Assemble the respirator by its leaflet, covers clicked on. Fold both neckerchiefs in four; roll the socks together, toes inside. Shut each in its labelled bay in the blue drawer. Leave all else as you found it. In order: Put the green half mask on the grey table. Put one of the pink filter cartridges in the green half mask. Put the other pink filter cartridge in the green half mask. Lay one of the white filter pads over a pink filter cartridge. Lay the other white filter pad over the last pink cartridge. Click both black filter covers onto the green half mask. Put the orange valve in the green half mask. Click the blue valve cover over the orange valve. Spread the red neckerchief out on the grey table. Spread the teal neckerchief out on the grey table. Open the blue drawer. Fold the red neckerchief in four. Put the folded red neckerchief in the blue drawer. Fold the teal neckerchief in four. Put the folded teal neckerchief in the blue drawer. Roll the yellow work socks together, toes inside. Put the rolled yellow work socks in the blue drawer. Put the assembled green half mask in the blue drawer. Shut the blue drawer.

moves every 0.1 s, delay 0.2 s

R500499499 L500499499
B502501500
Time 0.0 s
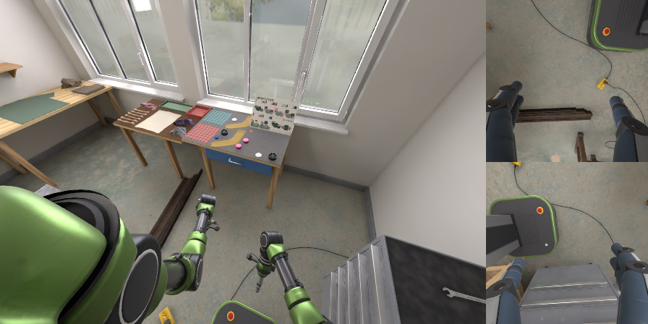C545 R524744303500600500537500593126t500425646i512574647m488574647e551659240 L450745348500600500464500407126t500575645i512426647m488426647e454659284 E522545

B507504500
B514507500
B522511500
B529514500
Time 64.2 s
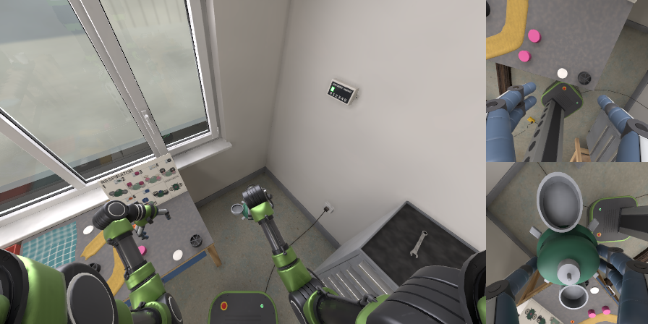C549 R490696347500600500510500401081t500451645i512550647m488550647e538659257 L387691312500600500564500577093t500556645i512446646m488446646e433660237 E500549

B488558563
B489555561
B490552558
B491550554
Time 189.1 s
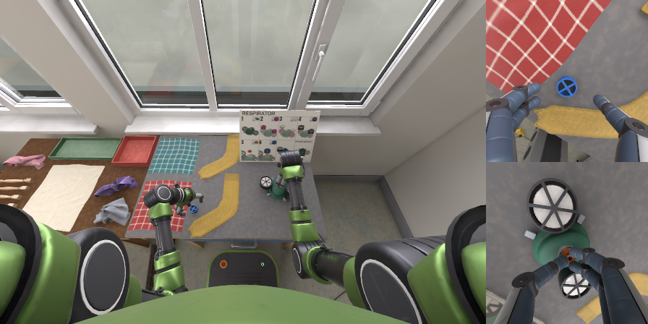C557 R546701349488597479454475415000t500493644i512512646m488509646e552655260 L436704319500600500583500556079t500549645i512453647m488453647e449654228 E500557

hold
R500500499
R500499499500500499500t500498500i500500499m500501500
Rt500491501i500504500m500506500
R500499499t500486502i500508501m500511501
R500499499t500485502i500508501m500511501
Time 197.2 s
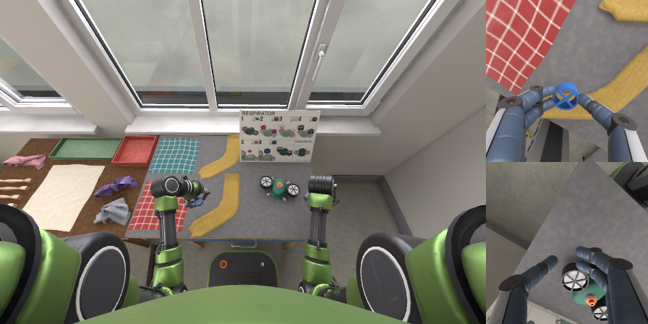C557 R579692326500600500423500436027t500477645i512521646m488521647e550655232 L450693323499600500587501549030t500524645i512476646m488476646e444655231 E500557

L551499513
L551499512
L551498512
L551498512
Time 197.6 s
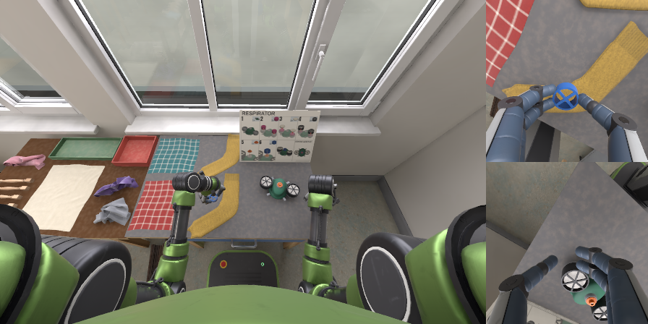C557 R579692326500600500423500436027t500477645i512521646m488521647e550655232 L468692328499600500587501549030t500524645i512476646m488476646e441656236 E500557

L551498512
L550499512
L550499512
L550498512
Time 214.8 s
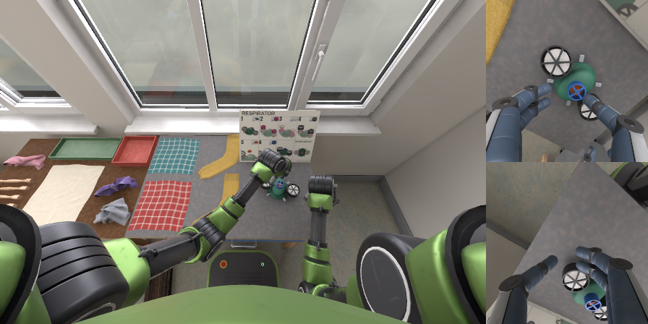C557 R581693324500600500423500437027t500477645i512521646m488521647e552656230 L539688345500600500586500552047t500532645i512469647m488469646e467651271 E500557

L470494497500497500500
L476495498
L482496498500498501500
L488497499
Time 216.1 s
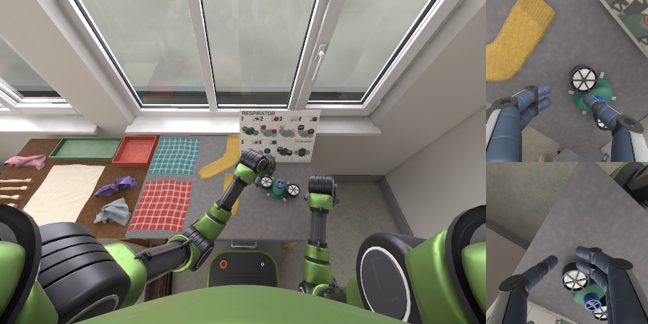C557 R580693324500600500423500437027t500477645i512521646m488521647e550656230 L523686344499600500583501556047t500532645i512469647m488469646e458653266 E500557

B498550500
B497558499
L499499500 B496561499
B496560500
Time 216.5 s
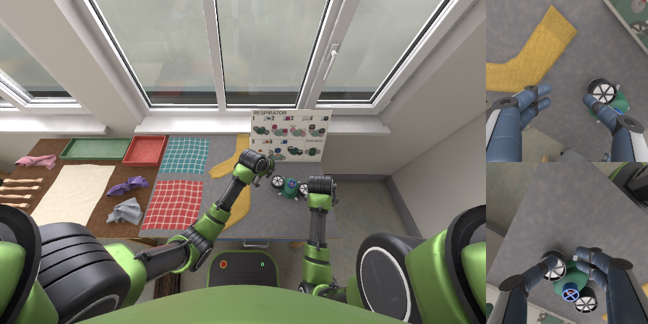C557 R572690322500600500422500438027t500477645i512521646m488521647e542654228 L515684342500600500584500555047t500532645i512469647m488469646e450651266 E500557

B497555500
B498548500
B498537500
B498524500
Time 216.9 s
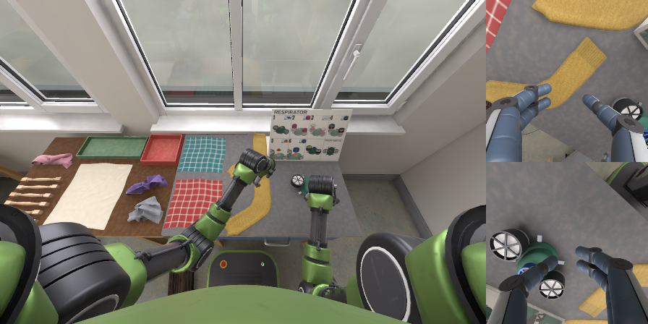C557 R579693325500600500423501436027t500477645i512521646m488521647e551657231 L521686344500600500583500557047t500532645i512469647m488469646e459654267 E500557

B499511500
hold
hold
hold
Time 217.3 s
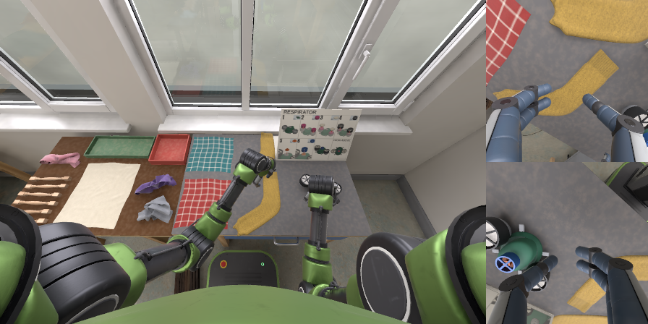C557 R587695328500600500422501437027t500477645i512521646m488521647e558659234 L530689348500600500583500556047t500532645i512469647m488469646e467656271 E500557

hold
hold
hold
hold
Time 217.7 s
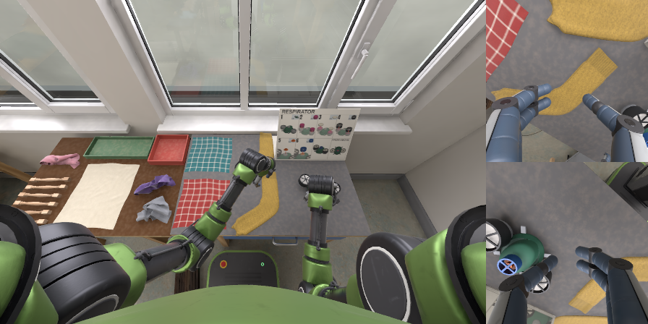C557 R580691325500600500423500437027t500477645i512521646m488521647e551655231 L523685344500600500583500556047t500532645i512469647m488469646e459652267 E500557

hold
hold
Rt500494502i500507502m500506502
Rt500477505i500523505m500523504
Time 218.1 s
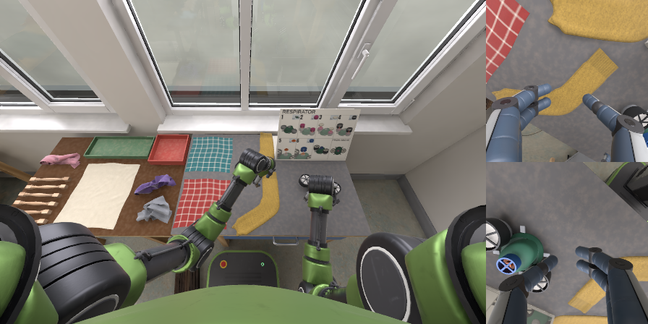C557 R581691325500600500423500437027t500477645i512521646m488521647e552655231 L524685345500600500583500556047t500532645i512469647m488469646e460652267 E500557

Rt500464503i500538503m500536502
Rt500457498i500539499m500544498
Rt500468495i500532495m500533496
hold
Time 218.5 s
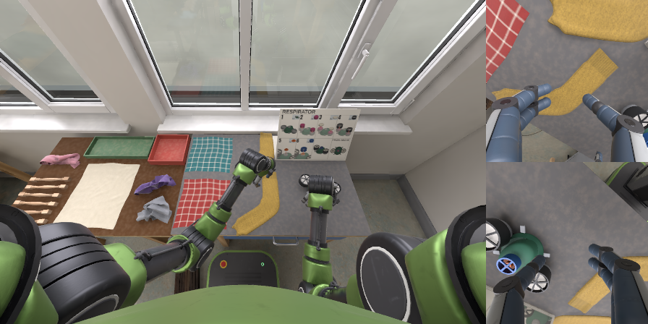C557 R581691325500600500423500437107t500437649i512560650m488562650e552655231 L524685344500600500583500556047t500532645i512469647m488469646e460652267 E500557

hold
hold
R489499499500498500500t500503500i500497500m500498499 L489500498500497500500t500502500i500498500m500498500
R477498500500496500500t500512500i500488500m500489499 L477500497500495500500
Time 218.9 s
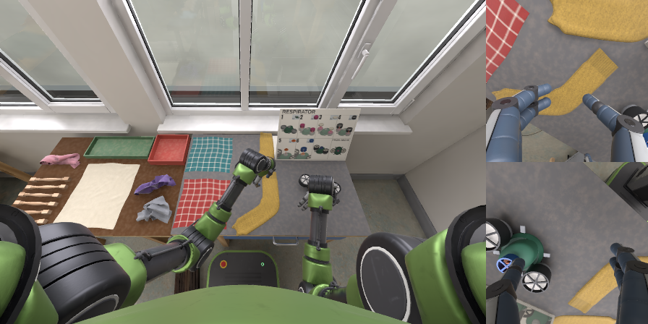C557 R581691325500600500423500437126t500426645i512573647m488573647e552655231 L524685345500600500583500556047t500532645i512469647m488469646e460652267 E500557

R463498500500493500500t500512500i500488500m500489500 L464501496500491500500
R454497500500492500500t500512500i500489500m500489500 L455501496500489500500
R448497500500491500500t500511500i500489500m500488500 L448501495500488500500
R445497501500490500500t500512500i500489500m500489500 L445501495500487500500
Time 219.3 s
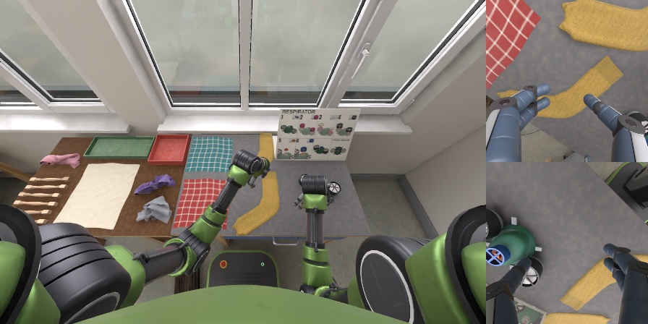C557 R571691325500600500427500432105t500438646i512560647m488562647e554655229 L514685344500600500578500563050t500534645i512467647m488467646e455654263 E500557

R443498501500489500500t500512500i500489500m500489500 L443502495500486500500
R442498501500489501500t500511500i500489500m500489500 L443502495500486501500
R442497500500489501500t500512500i500489500m500488500 L443502495500486501500
R442497500500489501500t500512500i500488500m500488500 L443502494500486501500
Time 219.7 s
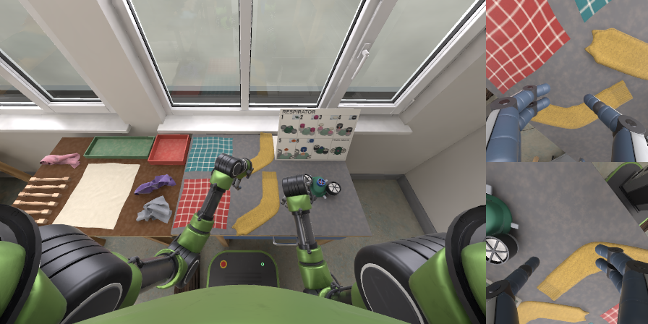C557 R552690326501600500436501423078t500453646i512547647m488548647e558655230 L495686343501600500567499574050t500534645i512467647m488467646e449655255 E500557

R442498500500489501500t500506500i500494500m500494500 L443502494500486500500
R442499501500489501500t500504500m500497500 L443501494500486501500
R443501501500488501500t500503500i500497500m500497500 L444501495500486501500
R443503500499486501500t500502500i500498500m500498500 L444502495500486501500
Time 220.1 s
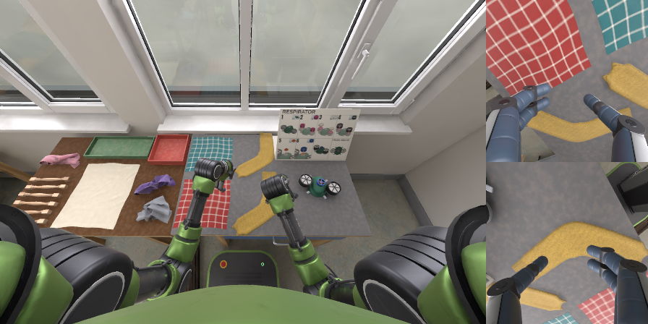C557 R532690327501600501446501416058t500462646i512538647m488538647e559655236 L476686341501600500554500584050t500534645i512467647m488467646e445656247 E500557

R443506499499485501500t500505499i500495499m500496499 L444503494500486501500
R443507499500484501500t500501500i500499500m500499500 L444505492500485501500
R443508499500484501500t500505499i500497499m500496499 L446508488500485501500
R443508499500484501500t500499500i500499500m500498500 L447512485500484501500
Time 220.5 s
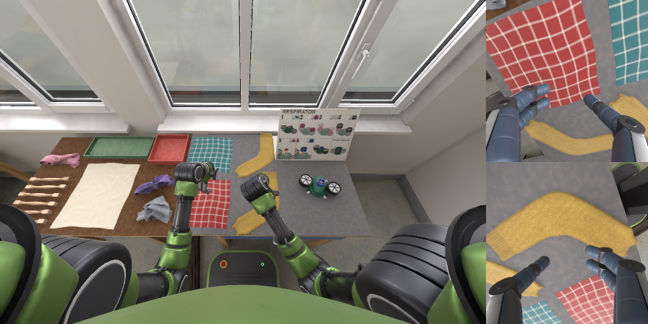C557 R513692327501600500461500408051t500466645i512534646m488535646e556656243 L457687340501600500539500592050t500534645i512467647m488467646e444656241 E500557

R443507500500484501500t500499500 L448514483500484501500
R443507500500484501500 L449516482500484501500
R444508499500484501500 L450518482500484501500
R446511499500485501500 L452521482500485501500
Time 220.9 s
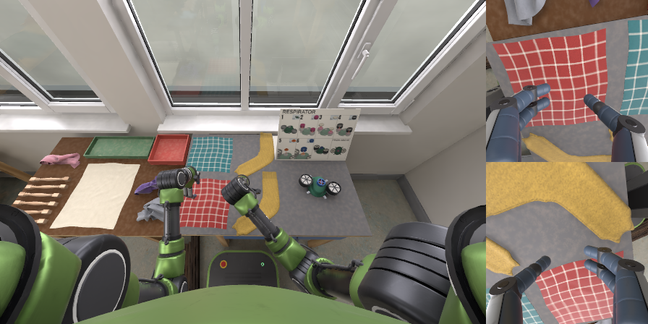C557 R494694327501600500479500402050t500466645i512533646m488533646e549656250 L439692335501600500521500598050t500534645i512467647m488467646e446655234 E500557

R456519499500487501500 L461525486500487501500
R468526499500491500500 L473530489500491501500
R482528499500495500500 L486529494
R492524499 L494525497
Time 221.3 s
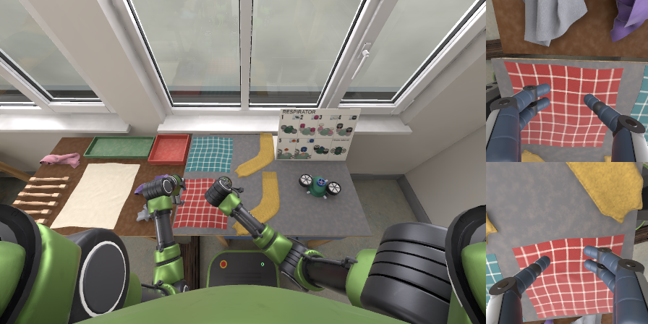C557 R478700328501600500495500400050t500466645i512533646m488533646e543654255 L425700330501600500505500600050t500534645i512467647m488467646e449655231 E500557

R498515499 L499516499
hold
R501502499
hold
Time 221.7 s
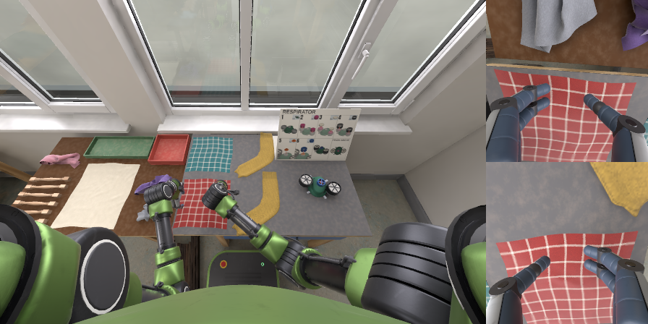C557 R475707328501600500497500400050t500466645i512533646m488533646e542654256 L423707329500600500504500600050t500534645i512467647m488467646e450655230 E500557

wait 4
L502499499
hold
hold
L501499499
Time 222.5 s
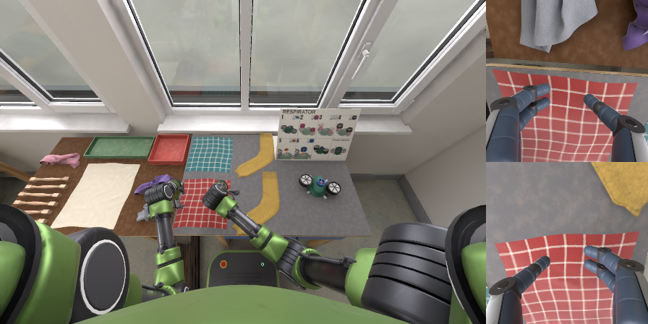C557 R475707328501600500497500400050t500466645i512533646m488533646e542654256 L423707329500600500504500600050t500534645i512467647m488467646e450654230 E500557

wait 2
R501501499 L501501499
R502503499 L501503499
R504506500500499501500 L501506499
R504508500 L501507499500499500500
R505509500 L501508499
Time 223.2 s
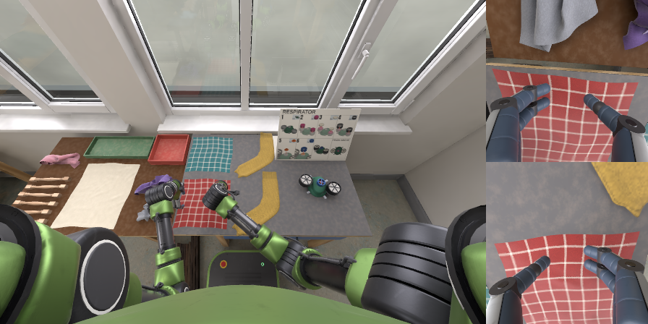C557 R476708328501600500497500400050t500466645i512533646m488533646e542654255 L423708329500600500504500600050t500534645i512467647m488467646e450654230 E500557

R505509500 L501508499
R504508500 L501507499
R503506499 L501505500501500500500
R502503499
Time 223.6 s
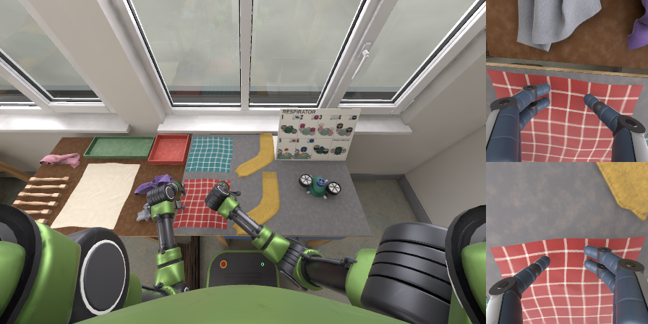C557 R477711328500600500497500400050t500466645i512533646m488533646e543655255 L423711329500600500503500600050t500534645i512467647m488467646e450654230 E500557

hold
hold
hold
R500501499 L501501499
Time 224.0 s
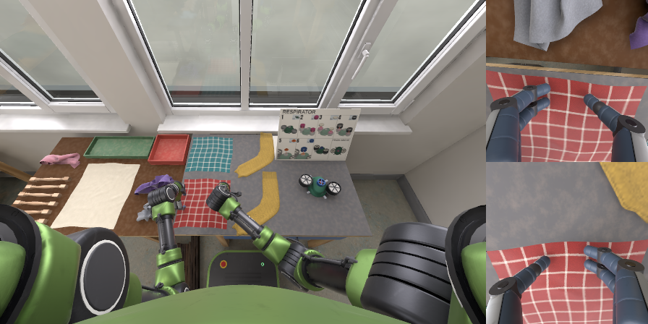C557 R478712328500600500497500400050t500466645i512533646m488533646e543655255 L424712330500600500503500600050t500534645i512467647m488467646e450654230 E500557

R500502499 L501502499
R500503499 L501503499
R501503499 L500503499
R501503499 L500503499
R501503499 L500503499
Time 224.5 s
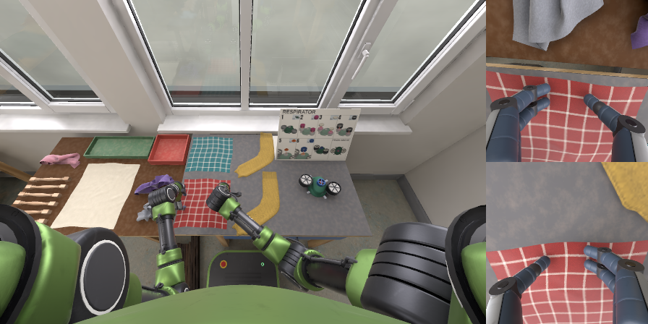C557 R477713328500600500497500400050t500466645i512533646m488533646e543655255 L424713329500600500503500600050t500534645i512467647m488467646e450654230 E500557

R501504499 L501503499
hold
hold
hold
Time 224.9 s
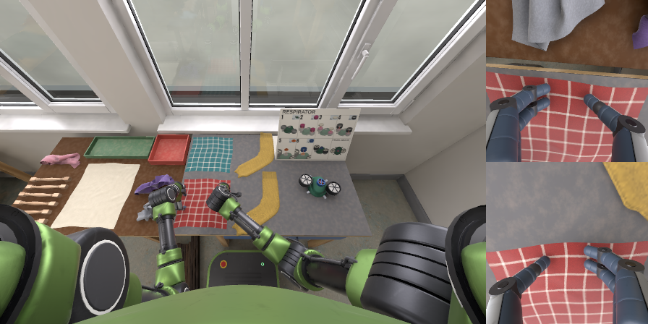C557 R477713328500600500497500400050t500466645i512533646m488533646e543655255 L423714330500600500503500600050t500534645i512467646m488467646e450654230 E500557

Rt500505500i500496500m500496500 Lt500496501i500504501m500504501
R501503500
Lt500495500i500505500m500504500
R501502499t500504500i500496500m500496500 Lt500495500i500505500m500505500
Rt500504500m500496500 L500502499t500494500i500505500m500505500
Rt500504500i500496500m500496500 Li500505500m500505500
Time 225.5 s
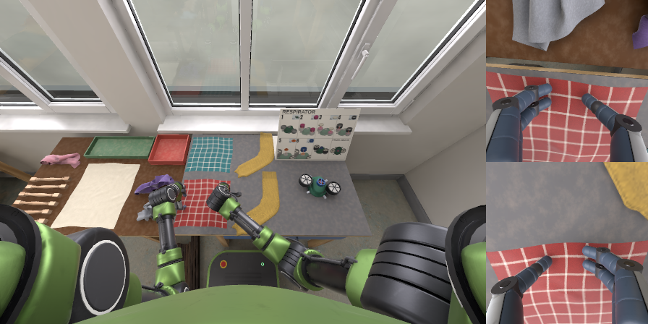C557 R477713329499600500497500400043t500470645i512530646m488530646e543655255 L423713330500600500503500600042t500529646i512471646m488471646e450655230 E500557

Rt500504500i500496500m500496500 Lt500495500i500505500m500505500
R501503499t500504500m500496500 Lt500495500i500505500m500505500
Rt500504501i500496501m500496501 L501502499t500495500i500504500m500505500
R501502499t500504501m500496501 Lt500495500i500504500m500505500
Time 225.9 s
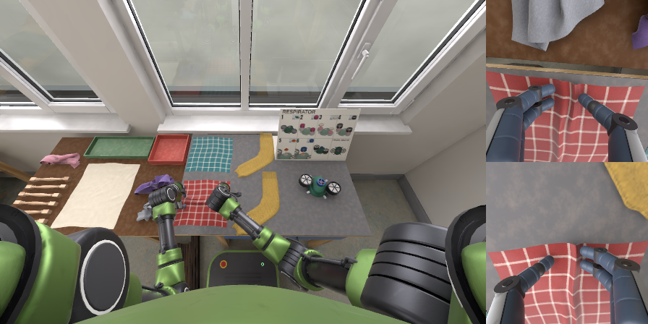C557 R477713328500600500497500400035t500474645i512526646m488525646e543655255 L423713330500600501503499600031t500524646i512476646m488476646e450654230 E500557

Rt500504500i500496500m500496500 Lt500495500i500504500m500505500
Rt500506500i500495500m500495500 Lt500495500i500504500m500504500
Rt500506500i500495500m500495500 Lt500495500i500504500m500504500
Ri500496500m500495500 Lt500495500i500504500m500504500
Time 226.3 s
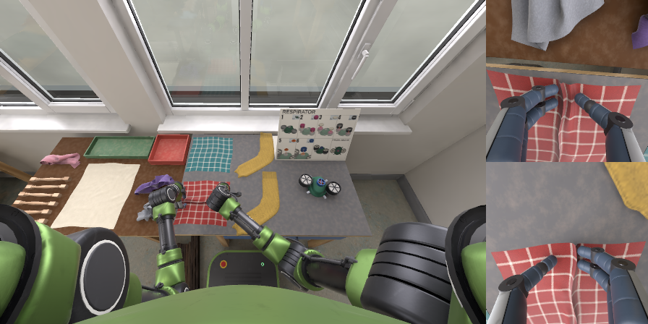C557 R477713328499600500497500400028t500478646i512523646m488522647e543655255 L424713330500600501503499600021t500519645i512480646m488481646e450654230 E500557

Rt500505500i500496500m500495500 Lt500495500i500504500m500504500
Rt500505500i500495500m500495500 Lt500496500i500504500m500504500
Rt500505500m500495500 Lt500496500i500504500m500504500
Rt500505500i500496500m500495500 L500503499t500496500i500504500m500504500
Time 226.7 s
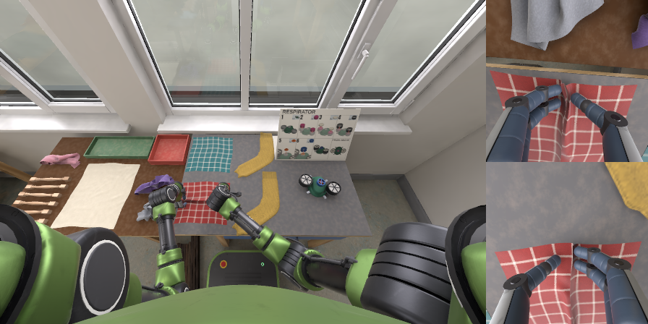C557 R477713328499600500497500400017t500483646i512518646m488517647e543655255 L424713330500600501503499600011t500513645i512485646m488485646e450654230 E500557

Rt500505500i500496500m500495500 Lt500496500i500504500m500504500
Rt500505500i500496500m500495500 L500502499t500496501i500504501m500504501
Rt500504500i500496500m500495500 Lt500496501i500503501m500504501
Rt500504500i500496500m500495500 Lt500496500i500504500m500504500
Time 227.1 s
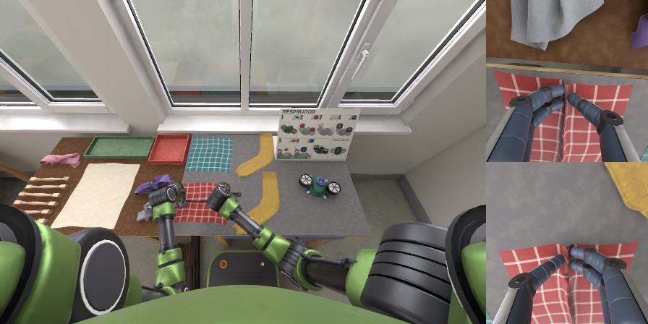C557 R477713328499600500497500400005t500490645i512513646m488511647e543655255 L423714330500600501503499600001t500508645i512489646m488490646e450654230 E500557

R501503499t500504500i500496500m500495500 Lt500499500i500506500m500506500
Rt500505500i500495500m500494500 Lm500507499
Rt500500499i500495500m500499500 L500503498t500498499i500502499m500502499
R501503499t500500499i500494499m500499499 L500503499t500489495i500507496m500508496
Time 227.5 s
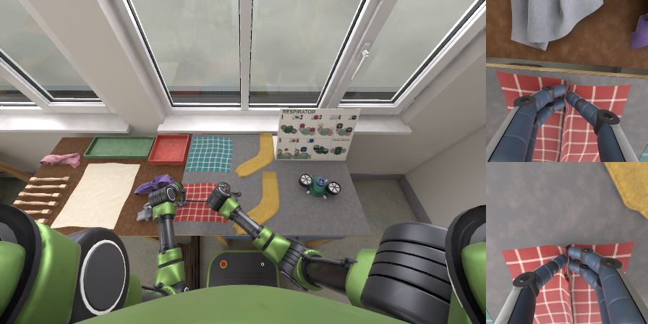C557 R477713328499600500497500400000t500492646i512510647m488508648e543655255 L423713330500600501503499600000t500508646i512492648m488492648e450654230 E500557

R501503499i500493499 L500502499t500481490i500513493m500513493
Ri500494499 L500502499t500476487i500518492m500518491
Rt500501500i500499500 Li500518492
Rt500509496i500494497m500492497
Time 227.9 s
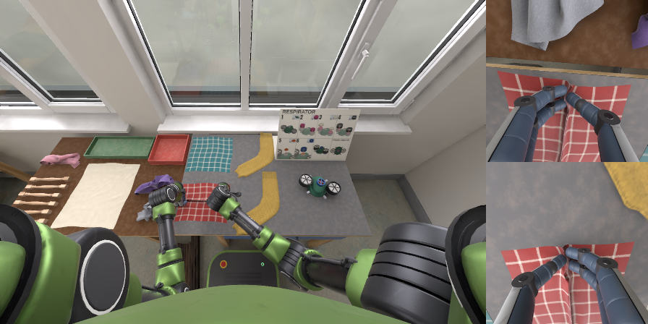C557 R477713328499600500497500400000t500490646i512506647m488509647e543655255 L424713330500600501503499600000t500506645i512492647m488493647e450654230 E500557

Rt500517492i500488494m500486494 L500502499
Rt500522488i500483491m500482491
hold
Ri500484492
R502503499
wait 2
L500503499
hold
L500502499
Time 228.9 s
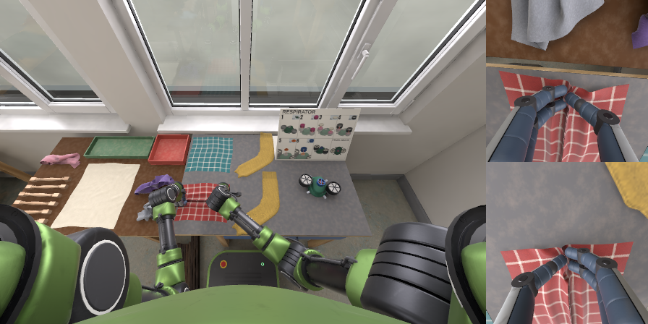C557 R477713328499600500498500400000t500491645i512506646m488508647e543655255 L424713330500600501503499600000t500506645i512492647m488493647e450654230 E500557

hold
hold
R502502499
hold
hold
R502503499
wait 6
R502502499
hold
hold
R502499499 L500499499
R502495499 L500495499
R501489499 L500490499
R501485498500501499500 L501485499
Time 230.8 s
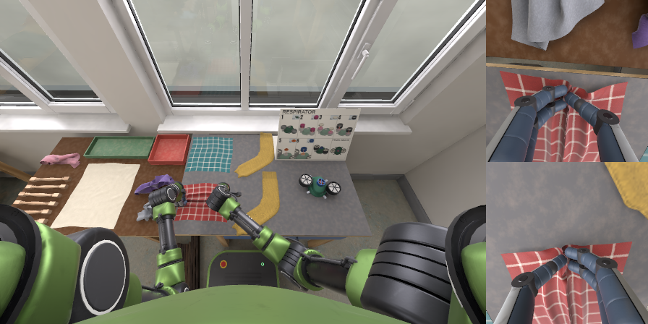C557 R477713328499600500497500400000t500491645i512506646m488508647e543655255 L424713330500600500503500600000t500505645i512492647m488493647e450654230 E500557

R501482498 L501482498499500500500
R500481499 L501480499
R500480500 L500479499
R500480500 L500479500
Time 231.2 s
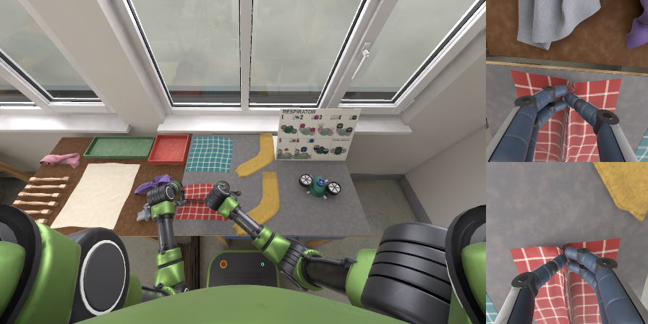C557 R477707328500600500497500400000t500491645i512506646m488507647e543655255 L424708329500600500503500600000t500505645i512492647m488494647e450654230 E500557

R501480499 L500480499
R501480499 L501480500
R501480499 L501480499
R500480499 L501480499
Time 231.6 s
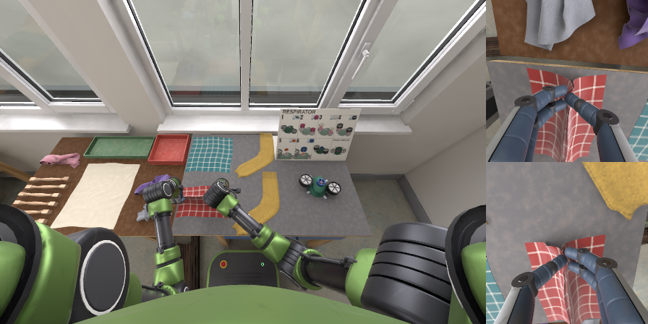C557 R477701328500600500497500400000t500491645i512506646m488507647e542654255 L424701329500600499503501600000t500505645i512492647m488494647e450655230 E500557

R500480499 L500480499
R500480499 L500480500
R501480499 L500480500
R501480499 L501480499
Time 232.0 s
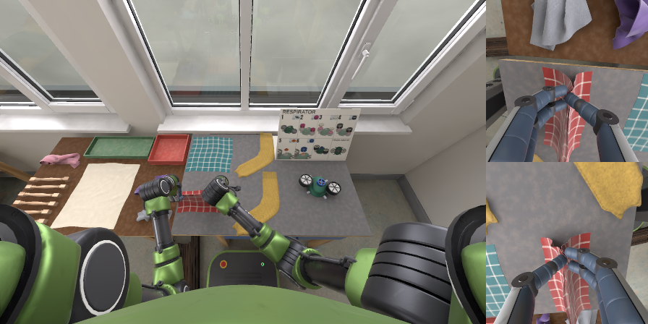C557 R477694328500600500497500400000t500492645i512506646m488507647e542654256 L424694329500600500503500600000t500505645i512492647m488494647e449655231 E500557

R501480499 L501480499
R501480499 L501480499
R501482499 L500481499
R500484500 L500483499
